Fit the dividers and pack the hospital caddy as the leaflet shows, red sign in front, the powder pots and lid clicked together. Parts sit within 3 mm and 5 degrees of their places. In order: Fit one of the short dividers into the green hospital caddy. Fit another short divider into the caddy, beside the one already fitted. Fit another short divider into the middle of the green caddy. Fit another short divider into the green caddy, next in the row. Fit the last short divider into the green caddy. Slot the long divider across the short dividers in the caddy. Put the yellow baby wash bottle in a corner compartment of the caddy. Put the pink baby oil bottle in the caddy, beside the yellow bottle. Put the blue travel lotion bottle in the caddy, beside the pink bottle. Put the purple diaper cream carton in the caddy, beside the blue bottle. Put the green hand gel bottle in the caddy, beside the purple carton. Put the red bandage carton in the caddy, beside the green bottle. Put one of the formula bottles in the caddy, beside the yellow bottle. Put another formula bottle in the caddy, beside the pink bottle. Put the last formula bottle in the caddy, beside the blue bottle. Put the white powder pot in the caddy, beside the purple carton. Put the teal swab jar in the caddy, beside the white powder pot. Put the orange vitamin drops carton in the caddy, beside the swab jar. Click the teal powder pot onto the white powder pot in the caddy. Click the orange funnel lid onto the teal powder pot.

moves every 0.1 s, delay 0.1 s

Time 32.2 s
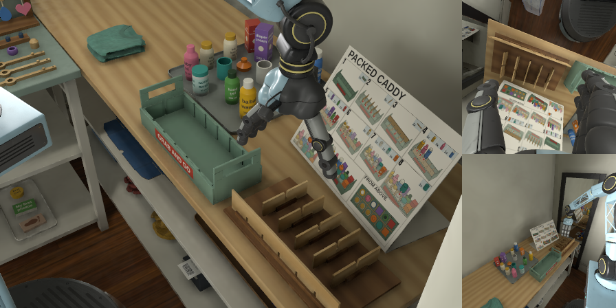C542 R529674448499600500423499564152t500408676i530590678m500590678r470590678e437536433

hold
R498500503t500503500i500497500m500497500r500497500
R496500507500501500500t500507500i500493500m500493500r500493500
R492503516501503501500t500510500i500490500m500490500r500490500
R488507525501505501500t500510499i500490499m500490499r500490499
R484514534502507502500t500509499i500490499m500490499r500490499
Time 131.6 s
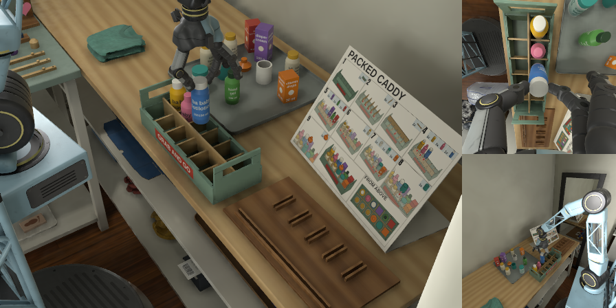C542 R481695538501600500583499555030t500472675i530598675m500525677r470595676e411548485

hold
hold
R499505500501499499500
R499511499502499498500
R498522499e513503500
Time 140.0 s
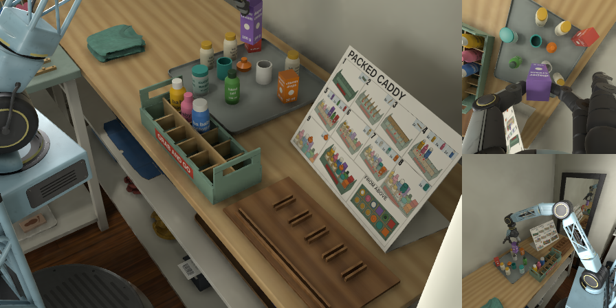C542 R514674598502600503558497581037t500467675i530607671m500528677r470606671e447569512

R478498435499509501500i500501499
R479499435499509501500
R479500435500509501500
R479499435500509501500i500497501
R479499435499509501500i500496502
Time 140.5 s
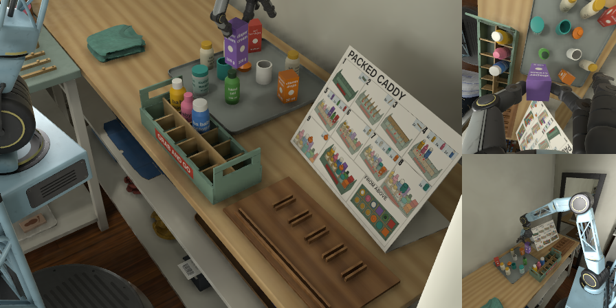C542 R503674566502600503570497571037t500467675i530607670m500528677r470606672e428555494

R479499436499509501500i500495503
R479500436499509501500i500494503
R479501435499509501500
R481513444499507501500
R486532457499506500500i500497501
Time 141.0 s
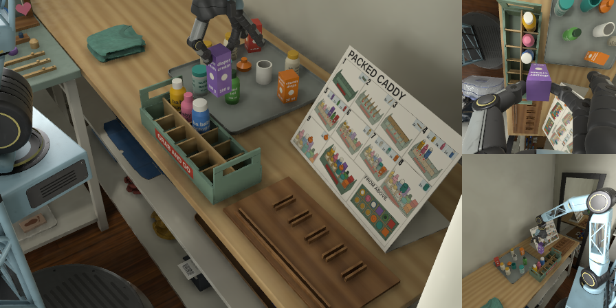C542 R493674534502600502580497559037t500467675i530599675m500528677r470606672e407547482

R492545475i500497501
R497546489
R499536498
R499524500
R499512500500500500500
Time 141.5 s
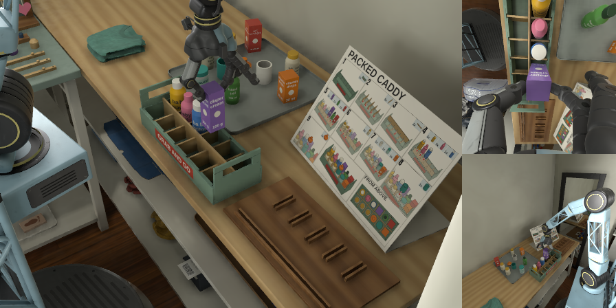C542 R490694525502600502583498556037t500467675i530596676m500528677r470606672e411548481

hold
R501501500
hold
hold
hold
R500504500
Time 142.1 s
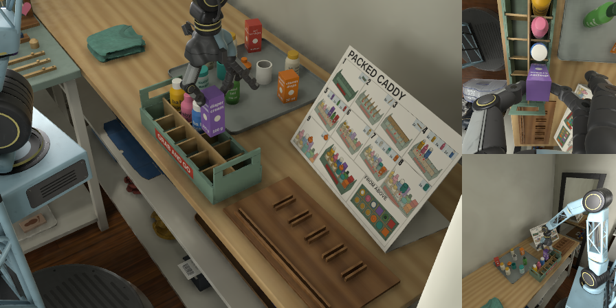C542 R490696525502600502583498556037t500467675i530596676m500528677r470606672e414548482

R500509501499500500500
R500516501
R500521501e518506502
R500526500
R500527500
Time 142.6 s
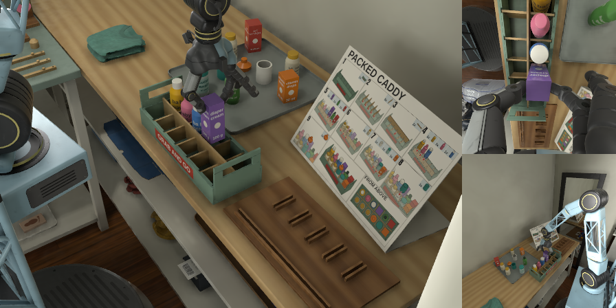C542 R489703525501600501583498556037t500467675i530596676m500528677r470606672e419550483

R499523500
R499517500
R500512499
R500508500
R500504500
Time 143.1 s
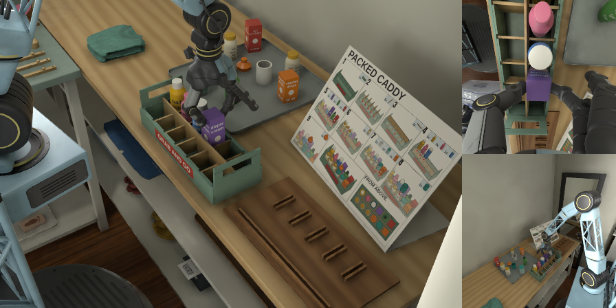C542 R490713525502600501583498556037t500467675i530596676m500528677r470606672e427553485

R500502500t500519495i500499500m500472490
Rt500506499m500490498
Rt500499500i500501500m500500501
Ri500501500m500500499
Rm500500499
Rt500499500m500500499
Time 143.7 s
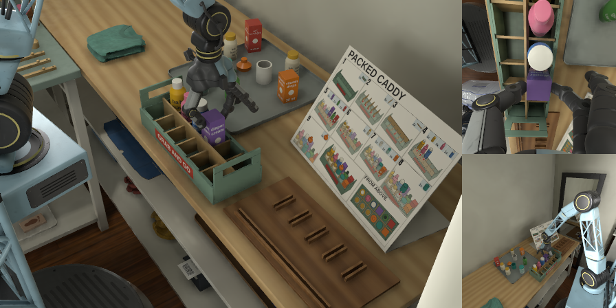C542 R490714525502600501583498556042t500465675i530596676m500531678r470606672e428554486

Rt500497500m500501500
Rt500494500i500509495m500506500r500506496
Rt500493500i500517491m500507500r500510493
Rt500496500i500520488m500505500
Rt500499500i500517488r500508494
Rt500501500i500512491r500507494
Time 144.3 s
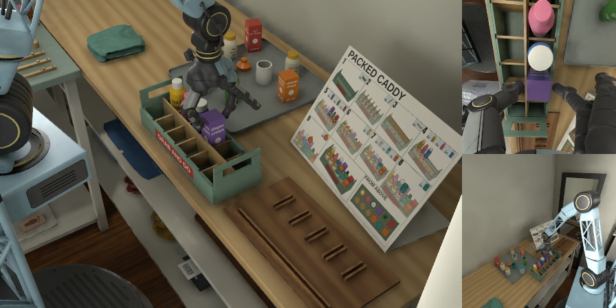C542 R490714525502600501583498556055t500459675i530613666m500537678r470614666e428554486

Ri500509493r500507494
hold
Ri500502498
Rr500505496
Rr500505496
Ri500503497r500505496
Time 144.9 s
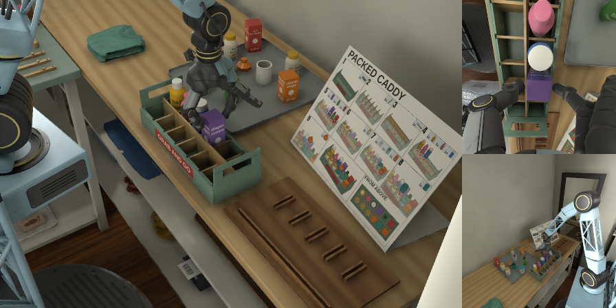C542 R490714525502600501583498556054t500460675i530623659m500537678r470619662e428554486

R500497500r500503497
R500492500
R500483501
R500474503
R503469513t500503500i500503497m500497500
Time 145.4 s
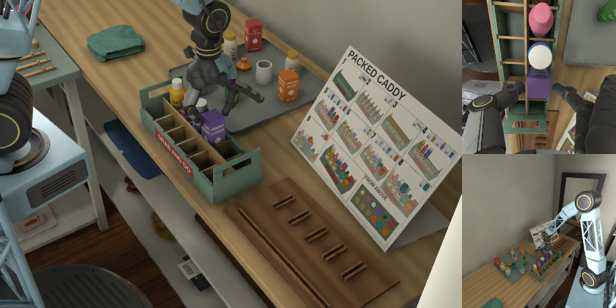C542 R490711525502600501583498556054t500460675i530622659m500537678r470624657e426552485

R506472528500501500500t500504500m500495500
R510481545
R512492557500502500500t500504500i500503497m500496500
R514498563501502500500i500503498m500495499r500499501
R514501564501502500500t500510498i500500499m500485496r500494505
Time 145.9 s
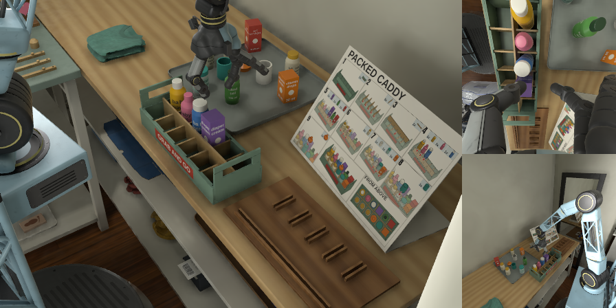C542 R493699541502600501584498555046t500464675i530621660m500533678r470625657e423552489

R514503563501502499500t500501500i500503497m500500501r500501500
R513506561501502499500m500504501
R511511555501502499500t500497501
R510515544
R506516530501501499500m500501500
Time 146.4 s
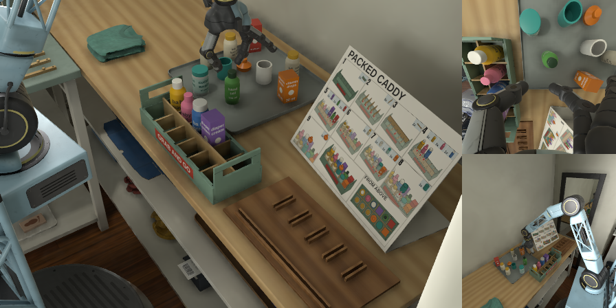C542 R500702572502600501586498551040t500467675i530624657m500531678r470624657e436561504

R503513516
R501508506
R501504501
R500502500501500500500
hold
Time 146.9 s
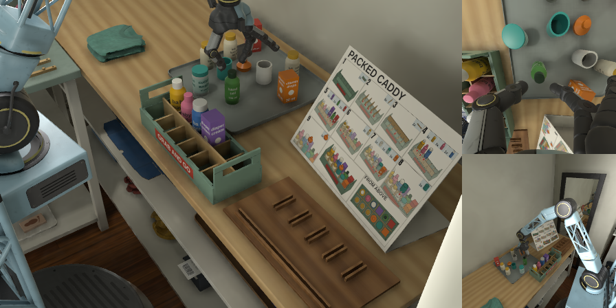C542 R502707581503600501586497551042t500466675i530625657m500532678r470625657e441566511

hold
hold
R500503500e504502499
R500507501e506504501
R500513502
